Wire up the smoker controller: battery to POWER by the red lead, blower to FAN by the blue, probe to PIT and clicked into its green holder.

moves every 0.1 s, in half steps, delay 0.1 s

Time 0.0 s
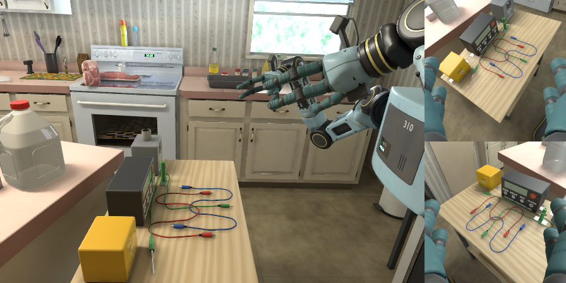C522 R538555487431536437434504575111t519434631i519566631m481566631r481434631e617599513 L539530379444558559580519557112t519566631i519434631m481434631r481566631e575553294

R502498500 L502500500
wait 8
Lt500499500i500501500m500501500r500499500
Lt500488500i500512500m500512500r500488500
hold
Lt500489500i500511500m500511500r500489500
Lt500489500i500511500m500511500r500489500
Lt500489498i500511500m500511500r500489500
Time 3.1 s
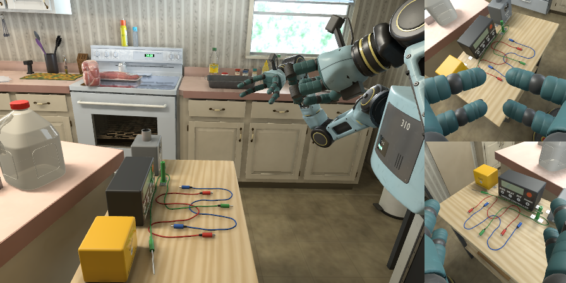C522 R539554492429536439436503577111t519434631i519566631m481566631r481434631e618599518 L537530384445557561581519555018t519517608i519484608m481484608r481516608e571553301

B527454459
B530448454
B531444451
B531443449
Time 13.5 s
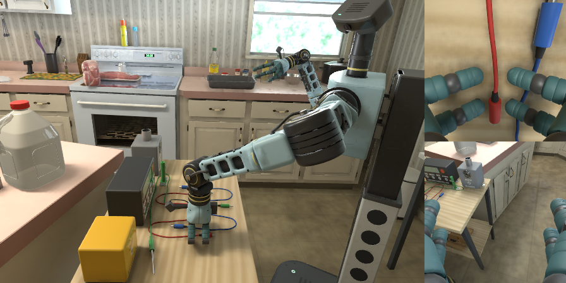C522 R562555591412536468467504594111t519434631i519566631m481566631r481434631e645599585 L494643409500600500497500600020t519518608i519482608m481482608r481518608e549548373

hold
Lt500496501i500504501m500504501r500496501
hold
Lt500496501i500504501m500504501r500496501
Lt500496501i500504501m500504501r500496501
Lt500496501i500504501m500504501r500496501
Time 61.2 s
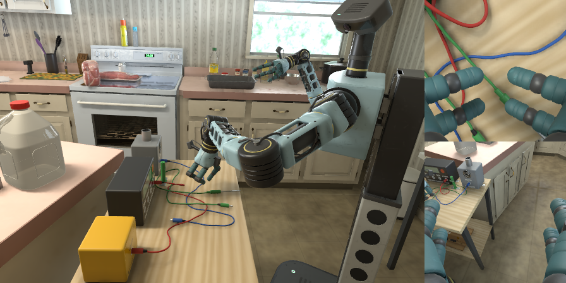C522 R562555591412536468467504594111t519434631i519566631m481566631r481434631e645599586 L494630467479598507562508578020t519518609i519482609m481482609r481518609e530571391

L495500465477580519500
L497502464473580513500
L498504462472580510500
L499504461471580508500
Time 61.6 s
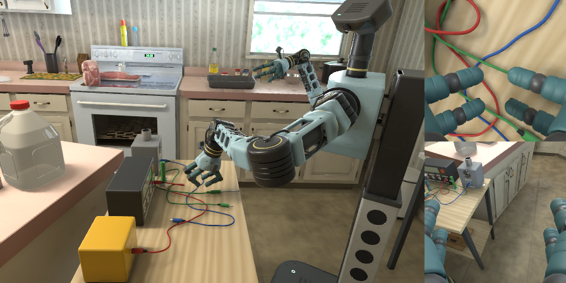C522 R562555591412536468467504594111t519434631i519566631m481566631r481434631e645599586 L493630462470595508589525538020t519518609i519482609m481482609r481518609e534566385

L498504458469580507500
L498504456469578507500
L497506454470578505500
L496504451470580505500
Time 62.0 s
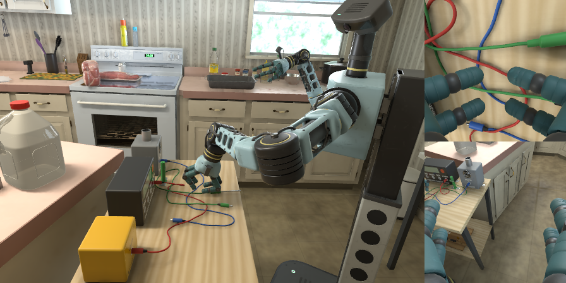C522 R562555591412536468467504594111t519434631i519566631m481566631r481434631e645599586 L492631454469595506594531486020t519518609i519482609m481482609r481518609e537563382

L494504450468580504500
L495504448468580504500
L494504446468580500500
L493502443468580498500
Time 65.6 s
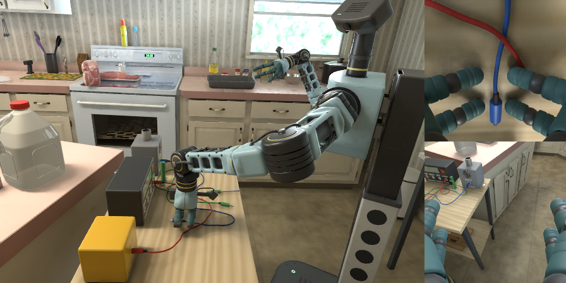C522 R562555591412536468467504594111t519434631i519566631m481566631r481434631e645599585 L485642424500600500495500400020t519518609i519482609m481482609r481518609e540560379

L491504501r500501500
L489504500
L494506500
hold
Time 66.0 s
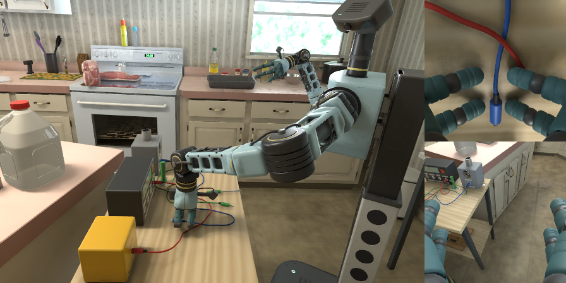C522 R562555591412536468467504594111t519434631i519566631m481566631r481434631e645599585 L485643424500600500495500400020t519518609i519482609m481482609r481518609e540560379

L498506499i500499501m500499501
hold
Lt500501501r500501501
hold
Lt500496501i500504501m500504501r500496501
hold
Lt500495501i500504501m500504501r500496501
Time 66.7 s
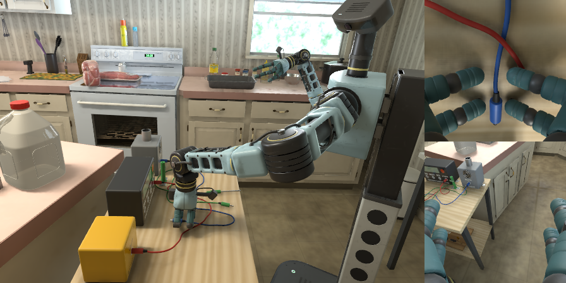C522 R562555591412535468467504594111t519434631i519566631m481566631r481434631e645599585 L484643424500600500496500400017t519516609i519484609m481484609r481517609e539560379

Lt500495500i500504500m500505500r500495500
Lt500495500i500505500m500505500r500495500
Lt500495500m500500501r500500501
Lt500496501i500504501
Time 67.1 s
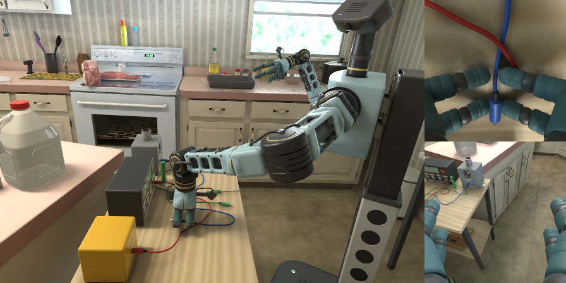C522 R562555591412536468467504594111t519434631i519566631m481566631r481434631e645599585 L484643424500600500495500400005t519510609i519489608m481488609r481513609e539560379

Lt500495500i500504500r500501500
Lt500495501i500504501
Lt500495500i500505500
Lt500495500
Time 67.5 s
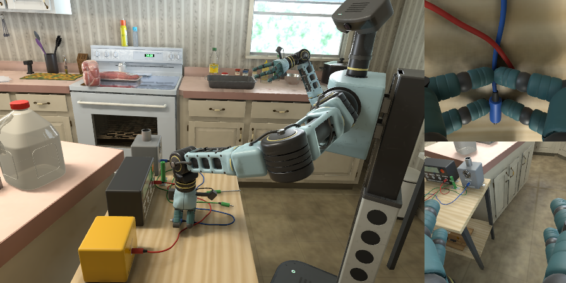C522 R562555591412536468467504594111t519434631i519566631m481566631r481434631e645599585 L484643424500600500496500400000t519505609i519492609m481487609r481514609e539560379

Lt500499500i500503500m500499500
Lt500496497i500506496m500506497r500494497
Lt500493493i500512490m500512491r500488492
Lt500490491i500516487m500516488r500485489
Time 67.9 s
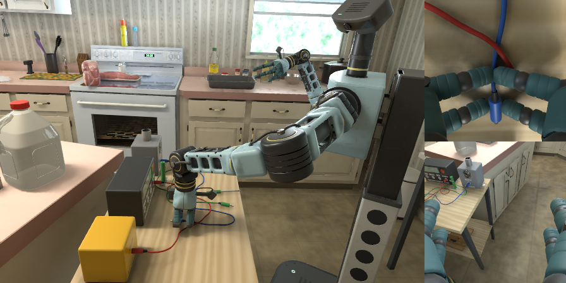C522 R562555591412536468467504594111t519434631i519566631m481566631r481434631e645599585 L484642424500600500495500400000t519505609i519492609m481488609r481513608e539560379

hold
L501504498i500515488
L501498498
L501490498501500503500
L500478500500500511500
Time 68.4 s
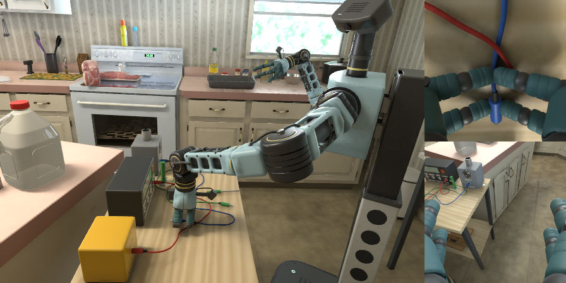C522 R562555591412536468467504594111t519434631i519566631m481566631r481434631e645599585 L484643424500600500495500400000t519504609i519492609m481489608r481512608e539560379

L500468500499500519500
L500462500497500529500
L500462500498500532500
L500472500498500525500
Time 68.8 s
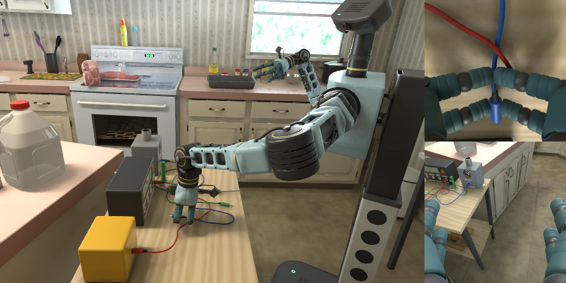C522 R562555591412536468467504594111t519434631i519566631m481566631r481434631e645599585 L483638424491600499496498400000t519505609i519492609m481489608r481512608e542557377

hold
hold
hold
hold
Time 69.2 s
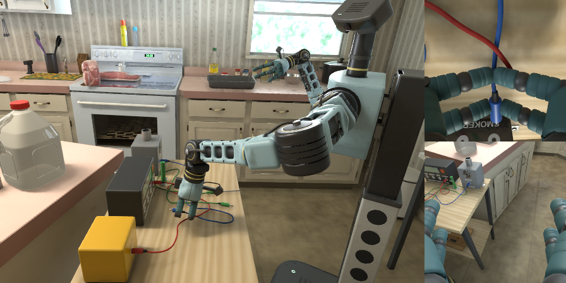C522 R562555591412536468467504594111t519434631i519566631m481566631r481434631e645599585 L483635424480598498496497400000t519504609i519492609m481489608r481512608e545554375

hold
hold
L503498499
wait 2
L493486501502500496500
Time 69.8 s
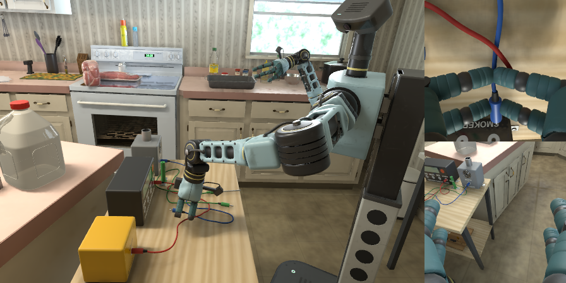C522 R562555591412536468467504594111t519434631i519566631m481566631r481434631e645599585 L483635424480598498496497400000t519504609i519492609m481489608r481512608e545554375

L479476504502500490500
L454480507502498479500
L435494512503498471500
L435510512502498475500
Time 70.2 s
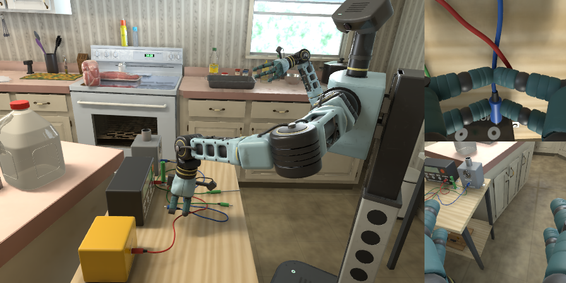C522 R562555591412536468468504594111t519434631i519566631m481566631r481434631e645599585 L478632425488599499496498400000t519504609i519492609m481489608r481512608e542556377

L449518507502498486500
L473514502
L491506501500500500500
L500500500
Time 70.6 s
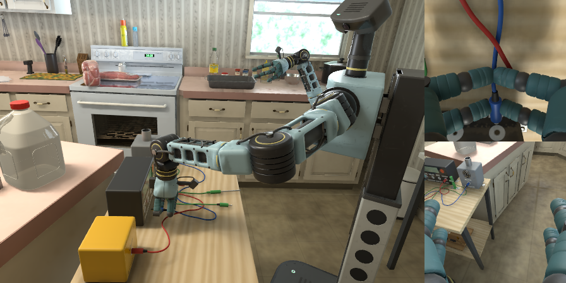C522 R561555591412536468468504594111t519434631i519566631m481566631r481434631e645599585 L469635426498600500497500400000t519504609i519492609m481489608r481512608e534564385

hold
hold
hold
hold
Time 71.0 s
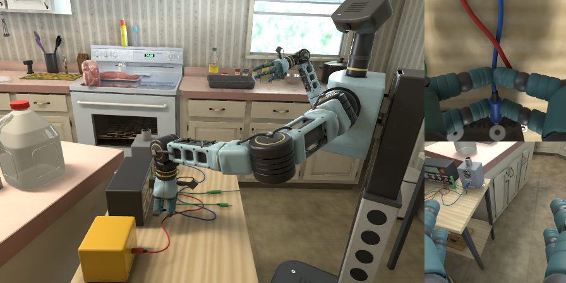C522 R562555591412536468467504594111t519434631i519566631m481566631r481434631e645599585 L469635426497600500497500400000t519504609i519492609m481489608r481512608e534564385

L494498498499500502500
L488498497500500504500
L484498498
L484498498
L486498498
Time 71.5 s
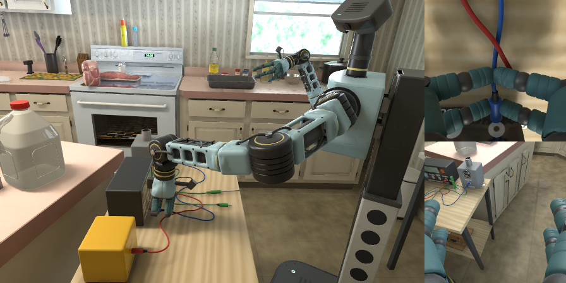C522 R562555591412536468467504594111t519434631i519566631m481566631r481434631e645599585 L467635426496600500497500400000t519504609i519492609m481489608r481512608e533565386

L487500499
L489498500
L487498499
L486498498
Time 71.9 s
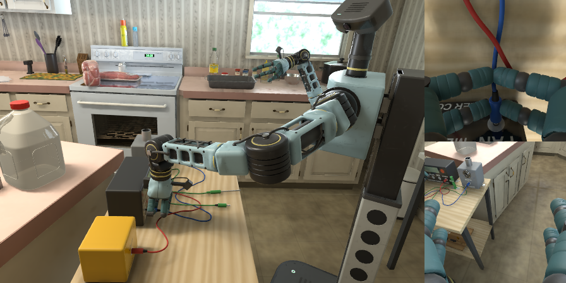C522 R562555591412536468468504594111t519434631i519566631m481566631r481434631e645599585 L465635426496600500497500400000t519504609i519492609m481489608r481511608e532566387

L483500500
L479500498
L477500497
L484500498
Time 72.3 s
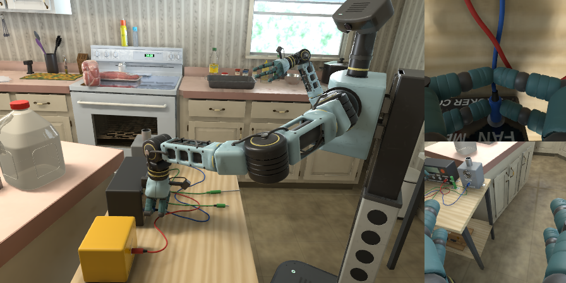C522 R562555591412535468467504594111t519434631i519566631m481566631r481434631e645599585 L463635426495600500497500400000t519504609i519492609m481489608r481511608e531567389

hold
L490500498
L494500498
hold
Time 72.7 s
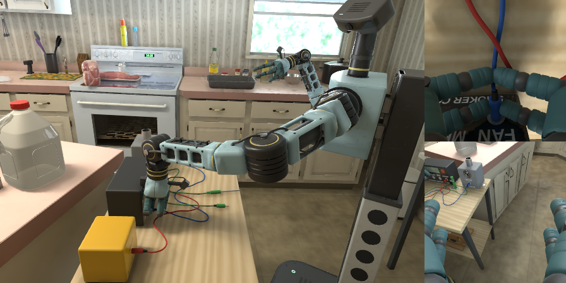C522 R563555591412535468467504594111t519434631i519566631m481566631r481434631e645599585 L462634426495600500497500400000t519504609i519492609m481489608r481511608e531567390

hold
hold
L496500498m500513490
L501500498t500495495i500509492m500509493r500491494
Lt500506498i500499497m500500498r500500498
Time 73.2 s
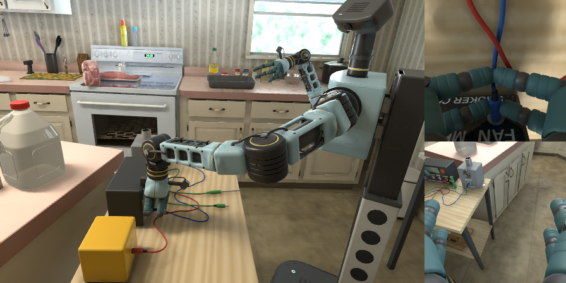C522 R562555591412535468467504594111t519434631i519566631m481566631r481434631e645599585 L463634426495600500497500400000t519504609i519492609m481489608r481511608e531567389

Lt500513500i500491500m500493501r500506501
Lt500513501i500489501m500493501r500507501
Li500489502m500493502r500507502
L504496500i500495501m500496501r500504501
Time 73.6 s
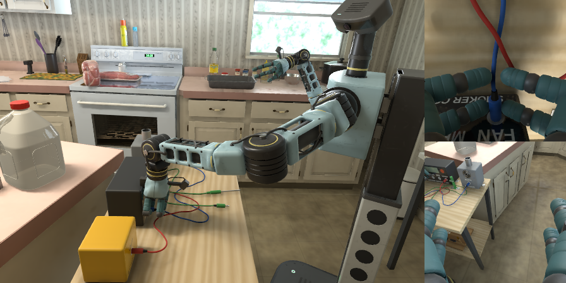C522 R561555591412536468468504594111t519434631i519566631m481566631r481434631e645599585 L462635426495600500497500400012t519515608i519487608m481485608r481515608e531566389

L506490500t500501500m500499500r500501500
L511478500r500499500
L513470499500498500500r500499500
L523470503502482505500
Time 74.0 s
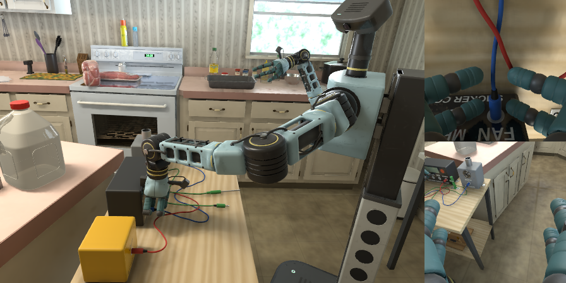C522 R562555591412536468468504594111t519434631i519566631m481566631r481434631e645599585 L463633426495600500497500400020t519518609i519482609m481482609r481519609e531566388

L530474506504464512500
L533478509505446524500
L532480511509434532500
L531484513512426533500
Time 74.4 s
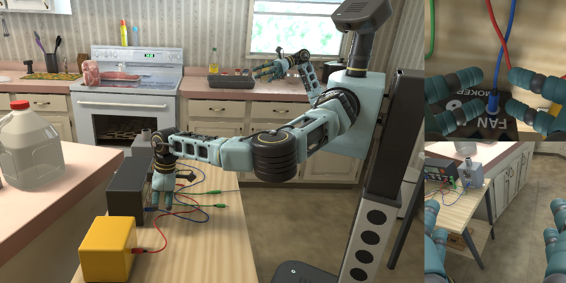C522 R561555591412536468467504594111t519434631i519566631m481566631r481434631e645599585 L467629426488599500515502401020t519518609i519482609m481482609r481518609e536562383

L528486516518424531500
L527490518522422524500
L527494520526420517500
L528496520529420509500
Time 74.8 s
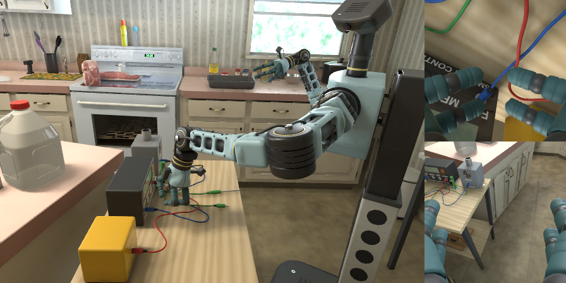C522 R562555591412536468467504594111t519434631i519566631m481566631r481434631e645599585 L471626429469595499555517418020t519518609i519482609m481482609r481518609e541557377

L528498522529420503500
L530500521530420499500
L530500521530420499500
L531500519530420499500
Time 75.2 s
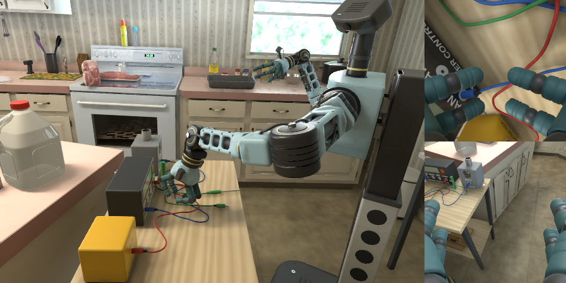C522 R562555591412536468467504594111t519434631i519566631m481566631r481434631e645599585 L476626433466594499586530458020t519518609i519482609m481482609r481518609e542556377

L532500517531420498500
L534502516531420498500
L536502517529420497500
L537502515529420497500
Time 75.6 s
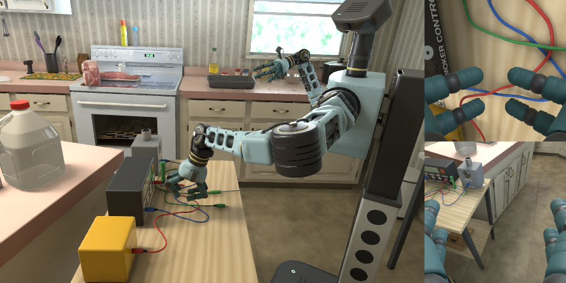C522 R562555591412536468467504594111t519434631i519566631m481566631r481434631e645599585 L481626436467594500594533510020t519518609i519482609m481482609r481518609e543555376

L538502513529418497500
L540504512530418495500
L543504511529420492500
L546506510527420492500
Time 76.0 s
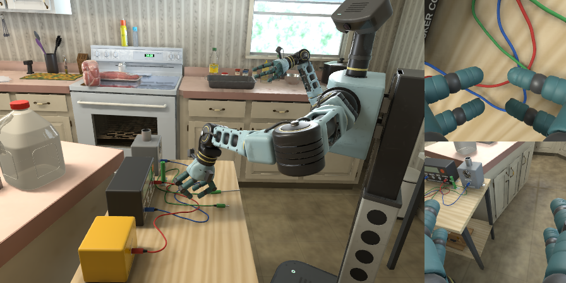C522 R562555591412536468467504594111t519434631i519566631m481566631r481434631e645599585 L488627439469595501577525559020t519518609i519482609m481482609r481518609e544554376

L547506511526420489500
L550508510525418486500
L553508509524420484500
L553510509521424487500
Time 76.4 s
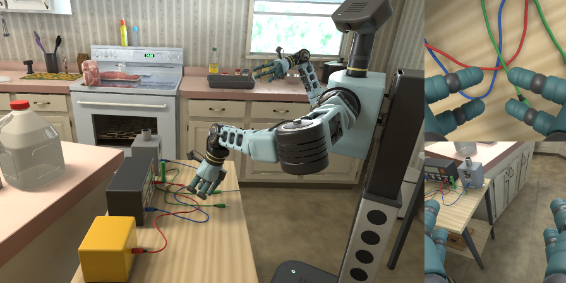C522 R562555591412536468467504594111t519434631i519566631m481566631r481434631e645599585 L496628441474596502540509591020t519518609i519482609m481482609r481518609e545553375

L550512510517432490500
L541522510513450495500
L530528510507470499500
L517522507503486499500
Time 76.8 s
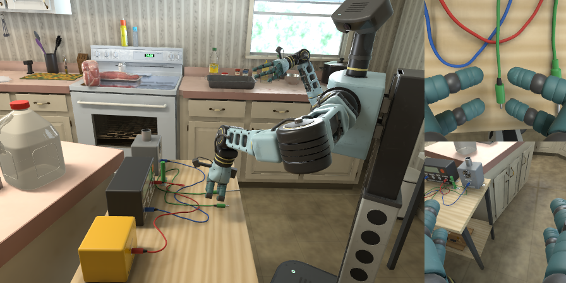C522 R562555591412536468467504594111t519434631i519566631m481566631r481434631e645599585 L505631443479598503499496600020t519518609i519482609m481482609r481518609e546553374

hold
L503502499
hold
hold
hold
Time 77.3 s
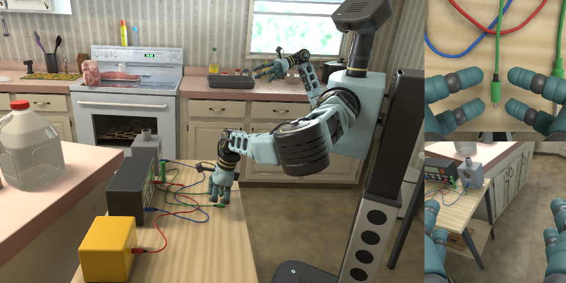C522 R562555591412536468467504594111t519434631i519566631m481566631r481434631e645599585 L507634444479598503493495600020t519518609i519482609m481482609r481518609e545554375

L497516501498500488500
L492532503495500474500
L491540505495502465500
L494538504496502468500
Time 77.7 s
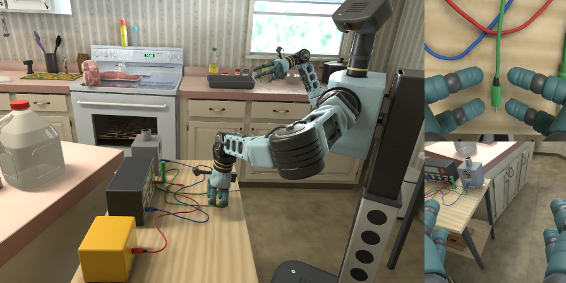C522 R562555591412536468468504594111t519434631i519566631m481566631r481434631e645599585 L506637444488599502493497600020t519518609i519482609m481482609r481518609e543557376

L499534502498500480500
L503528499
L503516499
hold
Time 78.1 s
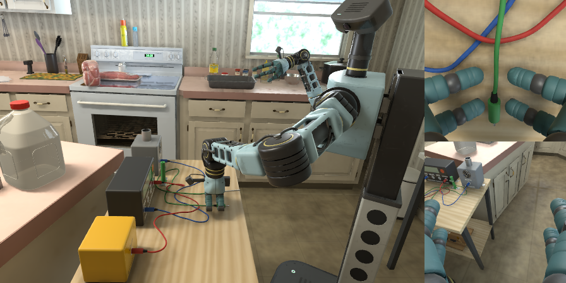C522 R562555591412536468468504594111t519434631i519566631m481566631r481434631e645599585 L505643444500600500493500600020t519518609i519482609m481482608r481518609e539563380

Lm500500501
Lt500500501
hold
Lt500496501i500504501m500504501r500496501
hold
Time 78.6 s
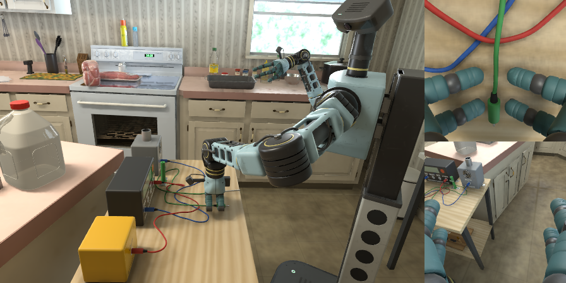C522 R562555591412536468467504594111t519434631i519566631m481566631r481434631e645599585 L505643444500600500493500600020t519518608i519482608m481482608r481518608e539563380

Lt500496501i500504501m500504501r500496501
Lt500495501i500504501m500504501r500496501
Li500504501m500504501r500496501
Lt500495500i500504500m500499500r500500501
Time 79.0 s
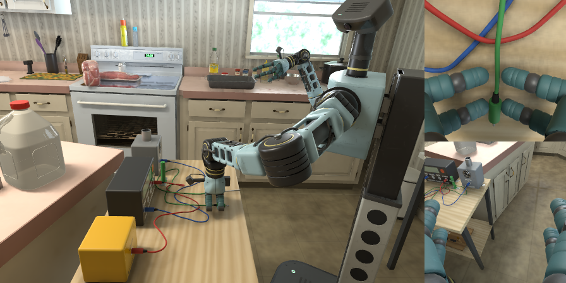C522 R562555591412536468467504594111t519434631i519566631m481566631r481434631e645599585 L505643445500600500493500600009t519512609i519487609m481487609r481513609e539563380

Lt500495500i500505500m500499500r500501500
Lt500495500i500505500
L502506496t500495501
Lt500497501i500504501
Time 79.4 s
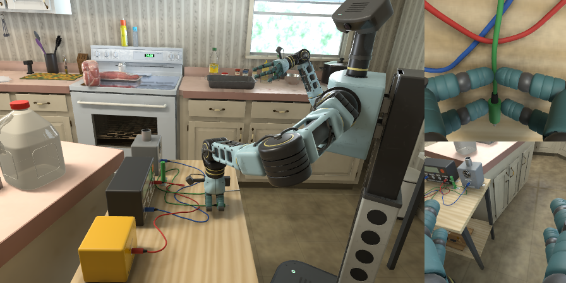C522 R562555591412536468467504594111t519434631i519566631m481566631r481434631e645599585 L505643445500600500493500600000t519507609i519491609m481486608r481513608e539563380

Lt500498498i500503498m500503498r500496498
Lt500494495i500510493m500510494r500490494
Lt500491492i500514488m500515489r500485489
Lt500490492i500515488m500515489r500485489
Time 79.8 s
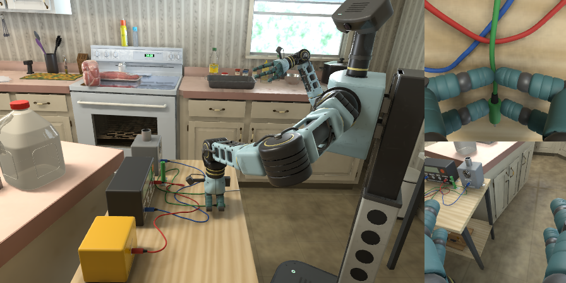C522 R562555591412536468467504594111t519434631i519566631m481566631r481434631e645599585 L505643444500600500493500600000t519506608i519492608m481488608r481512608e539563380

Lt500491493r500486490
Lm500513490
Li500513490
L503496499
L501488498499500502500
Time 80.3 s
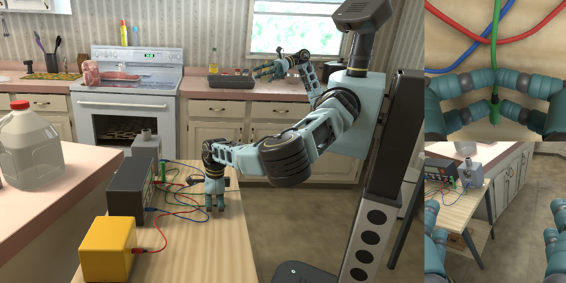C522 R562555591412536468467504594111t519434631i519566631m481566631r481434631e645599585 L505643444500600500493500600000t519505607i519493607m481489607r481511607e539563380

L501474498501500509500
L501462498502500516500
L501454498505500526500
L502452501506500528500
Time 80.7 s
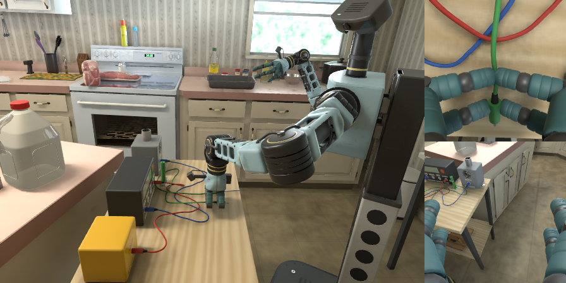C522 R561555591412536468467504594111t519434631i519566631m481566631r481434631e645599585 L505638444494600501493499600000t519505607i519493607m481488607r481511608e540561379

L502466501504502521500
L502482501
hold
hold
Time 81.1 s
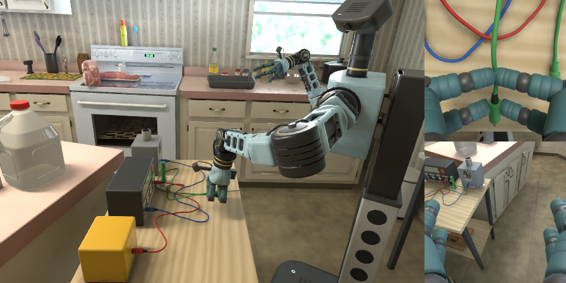C522 R562555591412536468467504594111t519434631i519566631m481566631r481434631e645599585 L505633444483598503494496600000t519505607i519493607m481488607r481511608e543556376

hold
L499478502497518501500
L496458505493538501500
L489446506488560504500
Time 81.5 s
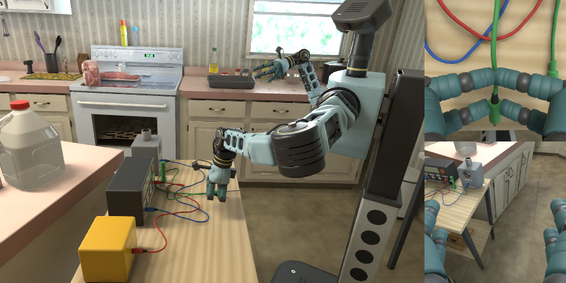C522 R562555591412536468467504594111t519434631i519566631m481566631r481434631e645599585 L505631445483598503500497600000t519505607i519494607m481488607r481511608e544555376

L482448508486572507500
L476458505484580513500
L471468503484580517500
L471478503482580518500
